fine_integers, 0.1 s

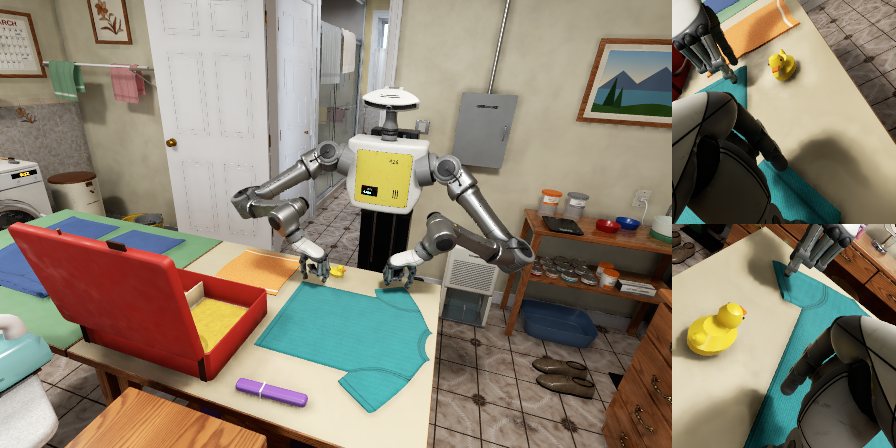R 500 -132 856, 0 1 -100, 1 100 1, 31, tips 13 18 134, 16 83 135, 6 47 80, -11 44 72. L 430 138 855, -9 -2 -100, -16 99 -1, 30, tips 13 -19 134, 16 -83 136, 7 -47 80, -11 -44 72. Base. Camera 1452 225 1497, -88 -27 -40, -31 95 4
49984,-13217,85596,103,31397,120,3098,1323,1809,13420,1599,8321,13529,639,4732,8050,-1114,4354,7159,43023,13807,85523,2514,-30397,225,2977,1335,-1879,13415,1638,-8257,13550,664,-4694,8026,-1114,-4357,7155,0,0,0

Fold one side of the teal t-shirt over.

49978,-13210,84717,104,31390,193,3108,1308,1789,13374,1658,8417,13549,631,4735,8063,-1116,4353,7169,43017,13808,84650,2517,-30411,222,2994,1319,-1882,13413,1634,-8276,13552,659,-4701,8067,-1116,-4356,7166,11,0,-2
